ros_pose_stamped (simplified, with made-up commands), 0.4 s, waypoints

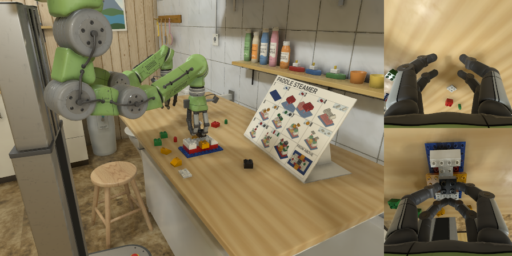R 438 -7 944, -2 0 -100, 12 -99 0, 25, tips 18 -20 145, 18 21 146, -18 4 146, -18 -5 146. L 406 386 947, 0 -1 -100, 67 74 -1, 42, tips 19 29 147, 18 -29 147, -18 -29 147, -18 29 146. Base. Camera 132 -988 1360, 26 89 -36, 96 -29 -2
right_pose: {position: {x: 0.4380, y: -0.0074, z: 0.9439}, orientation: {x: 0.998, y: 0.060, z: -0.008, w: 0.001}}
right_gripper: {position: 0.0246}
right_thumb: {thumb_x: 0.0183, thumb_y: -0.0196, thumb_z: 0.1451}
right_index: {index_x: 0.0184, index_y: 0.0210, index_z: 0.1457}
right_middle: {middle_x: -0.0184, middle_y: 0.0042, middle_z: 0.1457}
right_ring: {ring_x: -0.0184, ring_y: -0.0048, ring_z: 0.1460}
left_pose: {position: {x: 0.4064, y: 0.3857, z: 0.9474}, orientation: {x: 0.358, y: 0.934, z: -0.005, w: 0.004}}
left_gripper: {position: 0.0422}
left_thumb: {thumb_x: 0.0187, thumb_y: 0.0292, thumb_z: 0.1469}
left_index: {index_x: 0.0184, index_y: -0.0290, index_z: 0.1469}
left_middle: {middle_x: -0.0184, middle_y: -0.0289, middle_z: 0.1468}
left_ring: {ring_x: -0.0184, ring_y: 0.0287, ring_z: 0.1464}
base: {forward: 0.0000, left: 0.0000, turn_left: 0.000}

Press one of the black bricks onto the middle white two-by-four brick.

right_pose: {position: {x: 0.4362, y: -0.0022, z: 0.9374}, orientation: {x: 0.998, y: 0.066, z: -0.010, w: -0.002}}
right_gripper: {position: 0.0096}
right_thumb: {thumb_x: 0.0183, thumb_y: 0.0104, thumb_z: 0.1301}
right_index: {index_x: 0.0184, index_y: -0.0225, index_z: 0.1193}
right_middle: {middle_x: -0.0184, middle_y: -0.0366, middle_z: 0.1122}
right_ring: {ring_x: -0.0184, ring_y: 0.0370, ring_z: 0.1119}
left_pose: {position: {x: 0.3750, y: 0.4536, z: 0.9543}, orientation: {x: 0.331, y: 0.943, z: -0.001, w: 0.001}}
left_gripper: {position: 0.0424}
left_thumb: {thumb_x: 0.0187, thumb_y: 0.0293, thumb_z: 0.1469}
left_index: {index_x: 0.0184, index_y: -0.0293, index_z: 0.1470}
left_middle: {middle_x: -0.0184, middle_y: -0.0293, middle_z: 0.1469}
left_ring: {ring_x: -0.0184, ring_y: 0.0289, ring_z: 0.1463}
